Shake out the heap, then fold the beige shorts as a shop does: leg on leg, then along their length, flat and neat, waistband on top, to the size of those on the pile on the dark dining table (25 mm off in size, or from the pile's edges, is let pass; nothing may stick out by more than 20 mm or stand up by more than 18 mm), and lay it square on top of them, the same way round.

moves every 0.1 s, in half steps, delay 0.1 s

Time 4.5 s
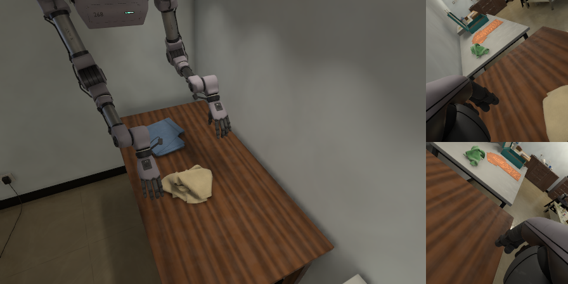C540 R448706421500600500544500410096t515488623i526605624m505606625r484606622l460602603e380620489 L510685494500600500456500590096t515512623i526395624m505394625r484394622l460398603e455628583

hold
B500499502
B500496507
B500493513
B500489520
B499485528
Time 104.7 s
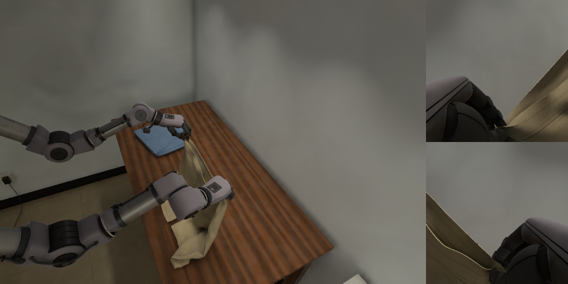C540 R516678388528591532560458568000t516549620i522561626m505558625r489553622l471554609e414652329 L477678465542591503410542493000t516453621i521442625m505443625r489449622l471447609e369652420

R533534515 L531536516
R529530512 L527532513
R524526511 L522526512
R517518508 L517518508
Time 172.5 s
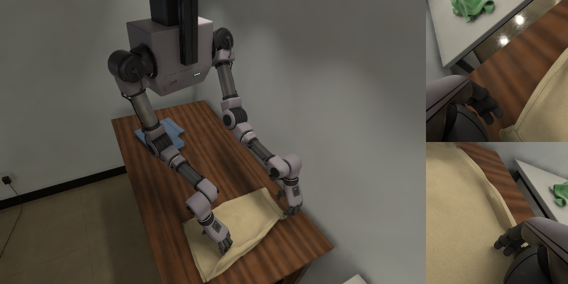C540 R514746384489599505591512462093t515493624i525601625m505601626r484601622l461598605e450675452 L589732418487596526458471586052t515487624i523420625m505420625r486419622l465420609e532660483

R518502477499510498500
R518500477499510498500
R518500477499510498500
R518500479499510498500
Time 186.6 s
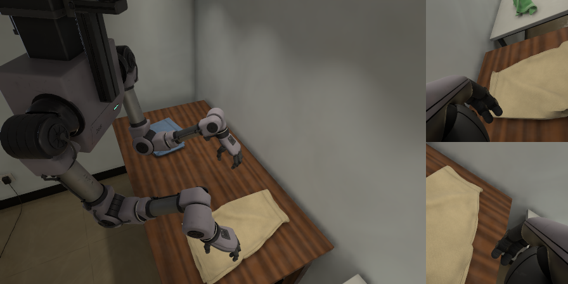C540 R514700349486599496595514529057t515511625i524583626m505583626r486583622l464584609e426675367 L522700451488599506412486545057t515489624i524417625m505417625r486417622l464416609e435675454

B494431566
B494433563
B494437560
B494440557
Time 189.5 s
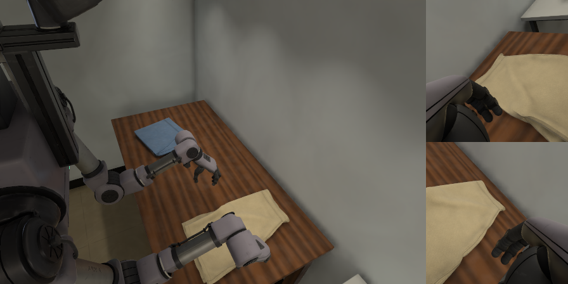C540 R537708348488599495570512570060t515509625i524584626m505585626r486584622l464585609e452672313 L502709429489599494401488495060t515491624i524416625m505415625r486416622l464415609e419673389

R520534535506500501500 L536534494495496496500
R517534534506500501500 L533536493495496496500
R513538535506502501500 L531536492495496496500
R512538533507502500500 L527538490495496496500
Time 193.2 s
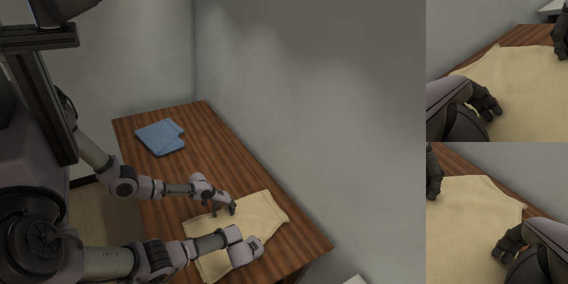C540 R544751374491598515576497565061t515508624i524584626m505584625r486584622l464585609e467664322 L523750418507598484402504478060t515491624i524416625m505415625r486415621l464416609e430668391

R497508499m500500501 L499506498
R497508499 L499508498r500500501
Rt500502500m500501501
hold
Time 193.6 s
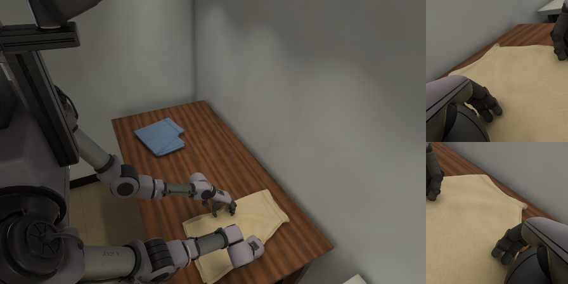C540 R545751374491598515576497565062t515507624i524584626m505583625r486584622l464585609e468663322 L523750418507598484402503478061t515492624i524416625m505416625r486415622l464416609e431667392

R494508499i500499500m500500501r500498500l500498500 Lt500497500i500502500m500502500r500502500l500502500
Rt500502500r500497500l501497500 Lt500495500m500501500r500504500l501504500
Rt500511500i500495500m500497500r501494500l501495500 L495508496t500487500i500506500m500503500r501506500l501506500
Rt501521498i499491499m500495499l501496500 Lt501481499i499509500m500504500r501506500
Rt502530496i499486499m500492499r500496500l501496500 Lt501479498i499510500m500506500r500505500l501504500
Rt502528495i499486498m500490499r500495500l501495500 Lt501482497i499509499m500507499r501506500l501504500
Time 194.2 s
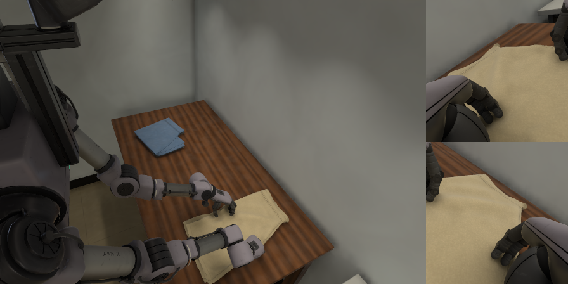C540 R545751375491598515576497565053t515513624i523580625m505581625r486579622l465580609e468663322 L523750418507598484402503478050t515485624i523422625m505418625r486420622l465421609e431667392

Rt500513498m500490500r501493500l502493500 Lt500490498m500506499r501507500l501505500
Rt499501500m500491500r501491500l502491500 Lt500499500i500501500m500503500r500505500l500502500
R493508497t499495502i500499501r501491500l502491500 Lt499509502i500496501m500499501r500501500l500498500
R493510497t499494502m500495500r501493500l501493500 Lt499514502i501493501m500497501r500497500l499496500
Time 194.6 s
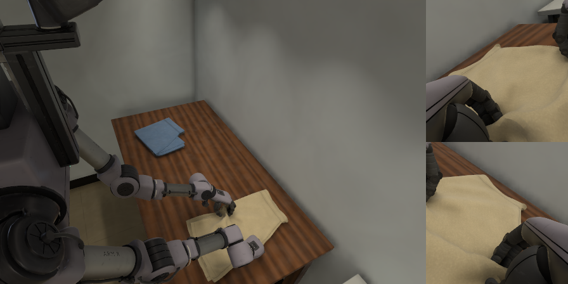C540 R545751375492598515576496565018t516536621i522566624m505571624r487572622l467572609e468664322 L523751418508598484402504478028t516470622i523430625m505425624r487424622l466426609e431667392

Rt499494502i500501501r500495500 Lt499514502l499496500
R492512495m500497501r500496500l501497500 L493508497t499512501i500496500
Rt499496501 Lt499510501m500498501r500498500
Rt499496501 Lt499510501
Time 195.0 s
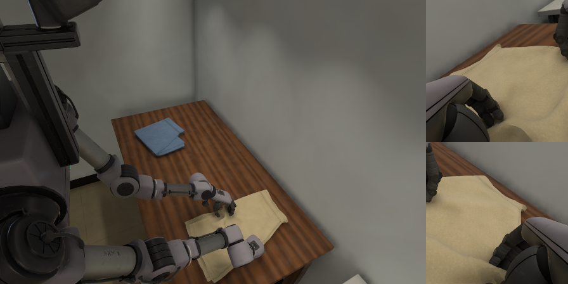C540 R545751375492598516576496565021t516531623i522566625m505568624r488564622l468564609e469663323 L523751418508598484402504478044t516481624i523423625m505423625r486422622l465421609e431667392

Rl500499500 L492510495t499503500i500502500m500501500r500501500l500502500
Rt499494501i500503501m500501501r500502500l499502501 Lt499496500m500501500r500505500l501505500
Rt499491501i501507501m500506501r499509500l498509501 Lt500490499i500504500m500502500r501506500l501506500
Rt499488501i501509501m500508501r499512500l498510500 Lt500485498i500506499m500503499
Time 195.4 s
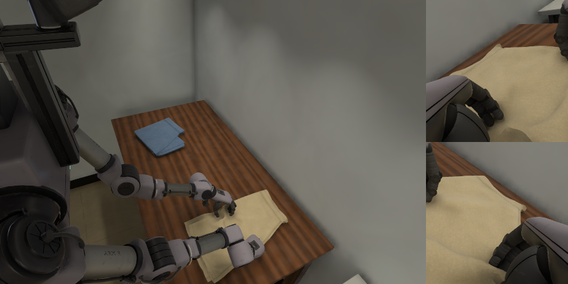C540 R545751375492598516576496565023t516530623i522567625m505567625r488563622l468564609e469663323 L524750418507598484402504478045t516484624i523424625m505423625r487423622l466423609e431667392

Rt499489501m500509501l498509500 Lt500486498i500506499m500503499r500504500
R490512495t499489501i501506500m500508501r499506499l499506499 Lt500493499m500503500r500505500l501503500
R490510495t499489501m500507501 Lt500499500i500501500m500503500r501506500l501503500
Rt499490501m500506501 L492510495t500502501l501504500
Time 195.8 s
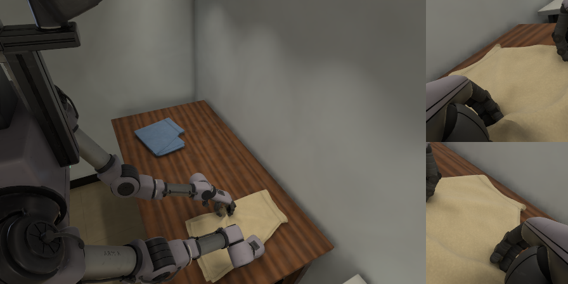C540 R545751375492598516576496565038t516522624i523576626m505574624r487575622l466576609e468663323 L524751418508598484402504478028t516471623i523430625m505426625r487427622l467429609e431667392

Rt499496501i500498500m500501501r500498500l500498500 Lm500502500r500505499
Rt499503500r500495500l501495500 Lt499503501i500499501r500503499l500500501
Rt500511498i500494499m500498500 L490512495t499505501i500498501m500500501r500499500l499496500
Rt500517496i499492498m500496499 Lt499508501i500497501m500499501r500496500l499494500
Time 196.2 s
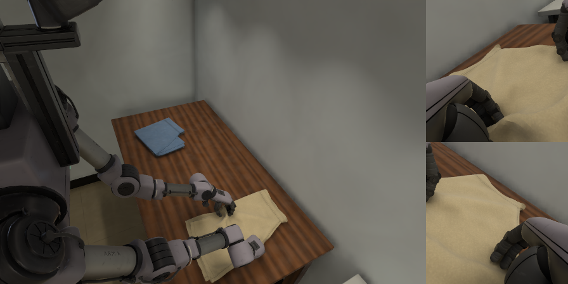C540 R545751375492598515576496565041t516520624i523576626m505576625r487574621l466574609e468663323 L524751418508598484402504478029t516472624i523429625m505427625r487430622l467431609e431667392

Rr500498500 Li500498500
Rt500507499i500497500m500497500r500498500l500498500 Lt499509501r500496500
Rt500499501m500498501r500497500l501497500 Lt499509501m500499500
R491510496t500495502i500501501 Lt499509501i500499500
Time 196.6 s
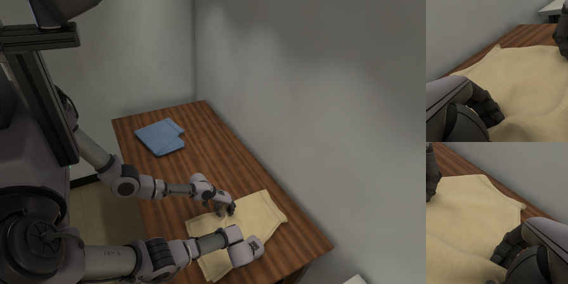C540 R545751375492598516576496565022t516533622i522569624m505572624r487569621l467570609e468663323 L524751418508598484403504478035t516477624i523427625m505427625r487426622l466425609e431667392

Rr500497500l501497500 L491510496t499509501
R491512496t499495502
Ri500501500m500499501 Lt499503501i500502500m500501501r500501500l500502500
Rt499495501r500501500l500501500 Lt500498500m500500501r500505500l501504500
Rt499493501i500502500m500500501r500503500l499503500 L490512495t500490498i500505499m500502499r501506500l501506500
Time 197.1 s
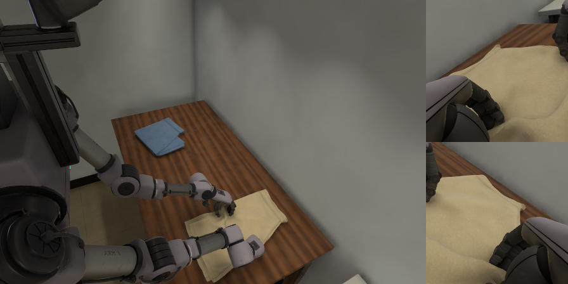C540 R545751375492598516576496565024t516531623i522569625m505571624r487567621l468568609e469663323 L524751418508598484403504478037t516479624i523428625m505427625r487426622l466426609e431667392

Rt499491501i500502501r500505500l499505500 Lt501482496i499509498m500505499r501506500l501505500
Rt499494501i500501501r500502500l500502500 Lt501481496i499509498
R488510493t499498501i500501500m500502501r500499500l500499500 L492510495t501481495i499510498m500506499r500505500l500502500
Rt500503500i500498500m500500501r500496500l501496500 Lt500489497m500506499r501506500l501503500
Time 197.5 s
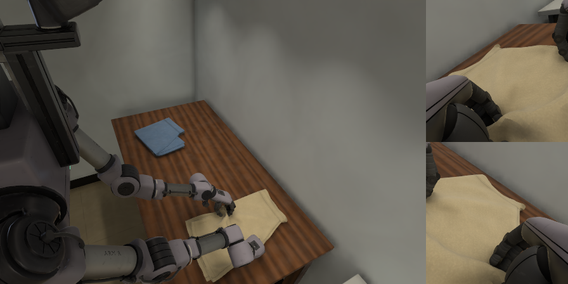C540 R546751375492598516576496565028t516528623i523570625m505571624r487571621l467571609e469663323 L524751418508598484402504478019t516466622i522435624m505430624r487430622l467432609e431667392

R490512495t500508499i500496499m500499500 Lt500498500i500503500m500504500r501507500l501504500
Rt501512497i499493499m500496500 Lt499502501i500501500r500505499l501504500
Rt501520493i499489497m500494499r500499500l500499500 L491512496t499504502i500499501r500503499l500501500
Rt502520492i499488497m500493499r500498500l500498500 L490512495t498510503i500496501m500500501r500501499l500498500
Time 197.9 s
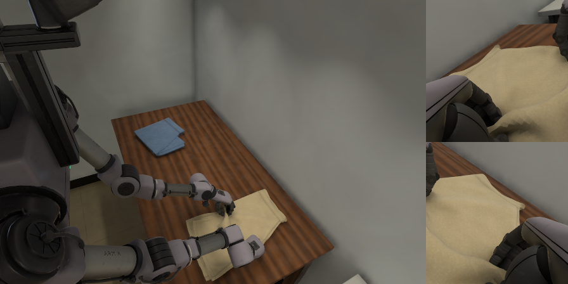C540 R545751375492598516576496565020t516534622i522567625m505571624r487567621l468568609e468663323 L524751418508598484402505478010t517461621i522438624m505434624r488434622l468436609e431667392

R490510495t502517493i499489497m500493499r500497500 L490512495t499507502m500499501l500499500
Rt501513495i499490497m500493499l501497500 Lt499500500i500501500m500500501l501503500
R490510495t501513495i499489497m500493499r500497500 Lt500491498i500506499m500502500l501503500
R490512495m500493499r500497500l501497500 Lt501483494i499510497m500504499r500502500
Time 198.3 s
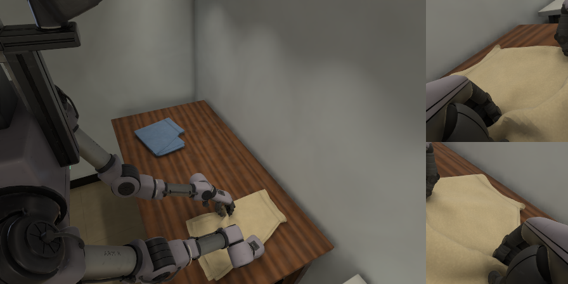C540 R545751375492598516576496565004t517546619i522562624m505566624r488565621l468566609e468663323 L524751418508598484403505478016t516466623i522436625m505434624r488434621l468436609e431667392

Rt501510496i499489497 Lt502483494i499509497m500505499l500501500
Rt501512495m500493499r500497500l501497500 Lt502483493i499510497m500506498r500503499l500501500
Ri499488496 Lt502482492i499511496m500507498
Rt502515493i499487495m500492498 Lt502481491i499512496m500507498r500503499l500501500
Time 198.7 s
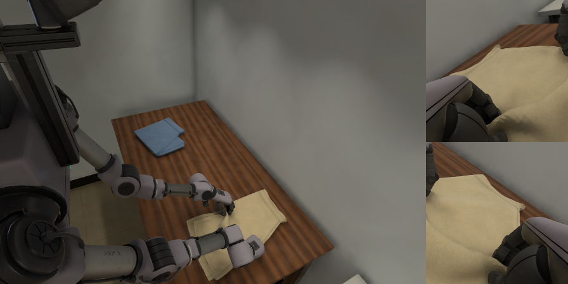C540 R545751375493598516576495565003t516546620i522562624m505565624r488562622l469562609e468663323 L524751418508598484403505478004t516457621i522440624m505436624r488434621l469438609e431667392

Rt502517492i499485495m500491498r500498500l500499500 Lt502480490i499513495m500507498l500502500
Lt503479490i499514495m500508498
Rt502517491
R488512493t502518490i499484494m500491497r500498500l500499500 Ll500501500
Lt503479489i499515494m500509497l500501500
Rt502518491
R490512495m500490497 Ll500501500
hold
Rr500498499
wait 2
R488510493
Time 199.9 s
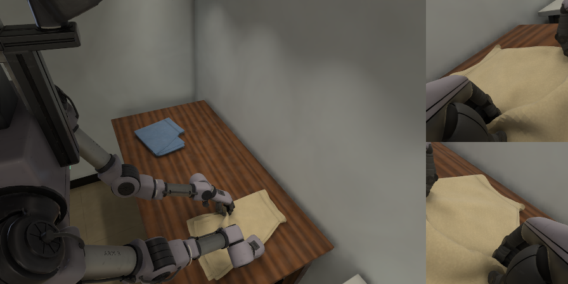C540 R545751375492598516576495565002t516546620i522562625m505564624r488560622l469560609e468663323 L524751418508598484403505478003t516456621i522440624m505437624r488435621l469441609e431667392

L490510495
Rl500499500 Li499516494
hold
hold
R490506495t502519490 L491506496
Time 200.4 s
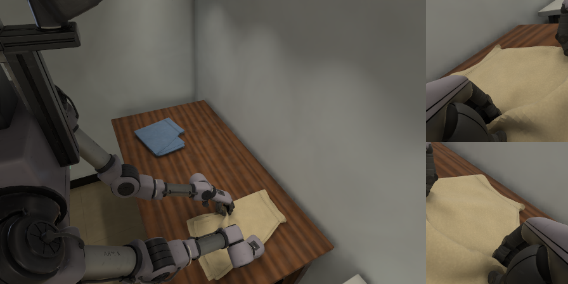C540 R545751375492598516576496565002t516547620i522562625m505564624r488560622l469559609e468663322 L524751418508598484403505478002t516456621i522440625m505437624r488435621l469441609e431667392

R490500495 L491502496l500501500
R492492495i499483494 L492494498r500502500
R499484498r500498500 L496484500499500503500t503480490
R502478499499500503500 L501478502499500503500r500502500
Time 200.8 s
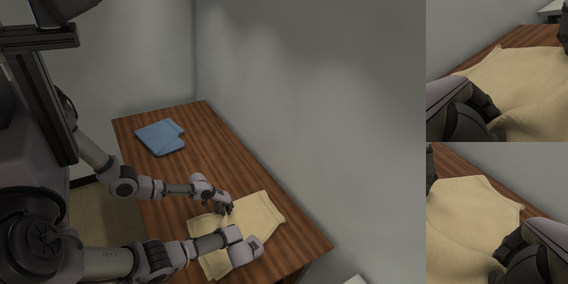C540 R544749374491598515576497565002t516546620i522562625m505563625r488559622l469559609e466665322 L523749418507598484402503478001t516455620i522440625m505438624r488436621l470442609e429668391

R502476499m500491497 L504476502t503480490m500508497r500502500
R502476499500498500500 L501476502i499517494r500502500
R502478499 L501478502500502500500t503480490r500502500
R504478500500498500500t502520490m500491497l500499500 L504478502500504500500m500509497r500503499l500501500
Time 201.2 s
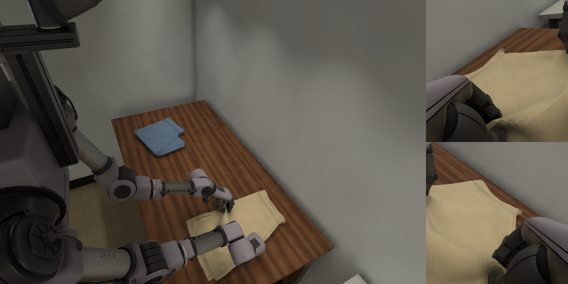C540 R544745374491598515576497565002t516546620i522562625m505563625r488558622l469559609e464666322 L523744418506598484402503478001t516455620i522440625m505438625r488438621l470442609e429668390

R506476501500496500500i499483494 L505474504t503479489
R506476501r500499500 L505476504500502500500i499517493
R504478500500498500500i499482493m500490496r500498500 L504478502500504500500i499518493l500501500
R506476501502498499500t503521489 L505476504t503478489r500501500
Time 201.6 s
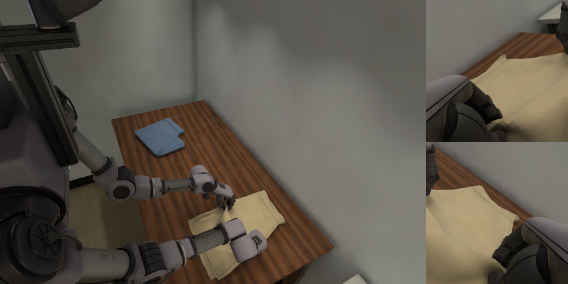C540 R545739374490598515574497567001t516546620i522562625m505563625r488558622l470558609e463666321 L524739418506598484402503481001t516455621i522440625m505438625r488440620l470443609e428669389

R508474505502498499500 L506476506499502498500m500509496
R507476503500496500500 L506478506499502498500
R508478502 L506478506m500510496r500502500l500501500
R507482500 L505482504500502500500
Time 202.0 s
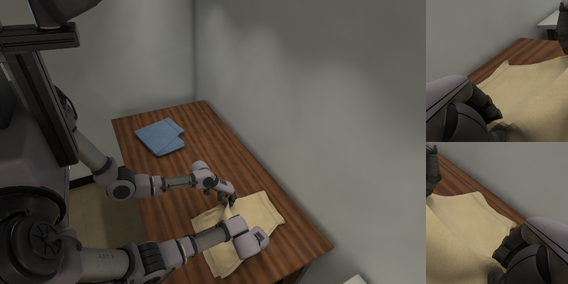C540 R547734375491598515573496568001t517546621i522562625m505563625r488557622l470558609e463666321 L525734419507598483402504482000t516454621i522440625m505438625r488440620l470444609e428669390

R506488501 L503488501t503478488
R501494502 L501494502r500502499
R500498500502498499500 Li498519492
R500500500
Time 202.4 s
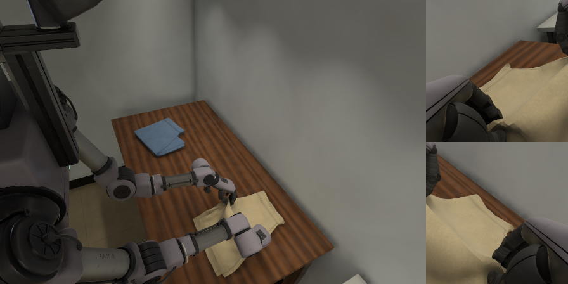C540 R547732375491598515573496569001t517546621i522562625m505563625r488557622l470558609e463666322 L526732420507598483401504483000t516454621i522440625m505438625r488441620l470444609e428668390

R500500500500500500500
Lr500501500
hold
hold
R503496501 L503494501r500502500
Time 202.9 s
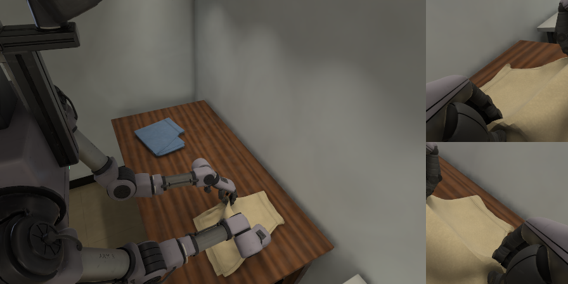C540 R547732375491598516572496569001t517546621i522562625m505563625r488557622l470558609e463666322 L526732420507598483401504483000t516454621i522440625m505438625r488441621l470444609e428668390

R506490501 L505488504
R509482504 L509482506502500499500
R512476504 L510478508r500503499
R514472507 L513470509
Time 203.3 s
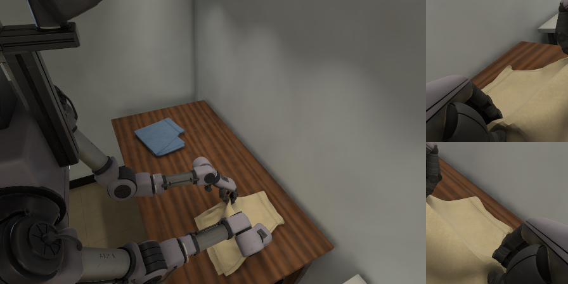C540 R549729376491598516572496569001t517546621i522562625m505563625r488557622l470558609e464665322 L527730421507598484402504483000t516454621i522440625m505439625r488442621l470444609e429668390

R517466508 L515464509500502500500
R520462509501502497500 L518462510502502499500
R518462510 L519462511
R517464508 L518462510
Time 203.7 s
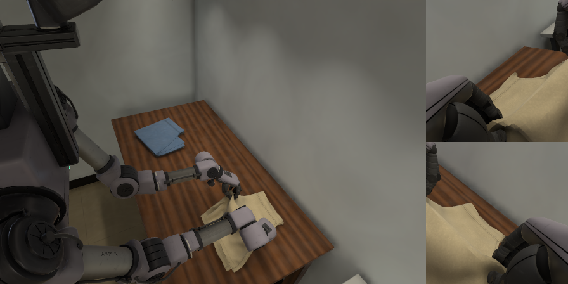C540 R552723377492598516573495569001t517546621i522562625m505563625r488557622l470558609e466664323 L530723422507598484401505484000t516454621i522440625m505439625r488443621l470444609e431667391

R517462508 L518462510500500500500
R519462507 L520462509
R519462507 L517464508
R519462507 L520460509
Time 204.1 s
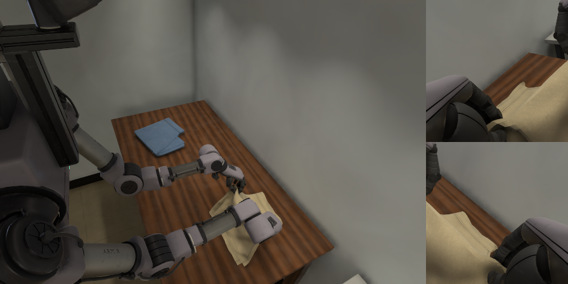C540 R556715379492598516573495568001t517546621i522562625m505563625r488557622l470558609e469661325 L534714424508598484401505484000t516454621i522440625m505439625r488443621l470444609e436664393

R520460509 L520460509
R519462507 L520462509
R519462507 L518464510
R519464507 L520462509
